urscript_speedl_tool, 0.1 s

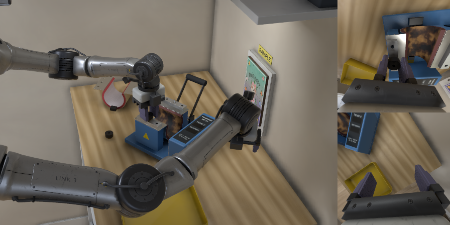R 198 768 1003, 8 88 47, 98 0 -17, 94. L -51 853 1259, 0 100 -1, 80 0 59, 28. Camera 1003, 1 56 83, 100 -2 0

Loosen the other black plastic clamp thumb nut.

speedl(in_tool([0.000, 0.000, 0.000, 0.00, 0.00, 0.00]), a=5) # right
rq_move(0) # right
speedl(in_tool([0.000, 0.000, 0.000, 0.00, 0.00, 0.00]), a=5) # left
rq_move(138) # left
